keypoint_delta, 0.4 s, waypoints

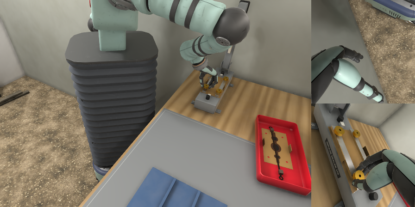R 248 525 770, -1 100 1, 100 1 2, 17, tips 13 24 104, 21 54 105, 5 54 105. L -321 866 1253, -72 67 18, -69 -71 -13, 81, tips 13 10 103, 18 -89 104, 3 -89 105. Base. Camera 1366, 2 64 77, 100 -3 0

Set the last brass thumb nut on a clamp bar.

R499500504520500513483499486t500510497i499494498m500495498 L500500500 B501500500
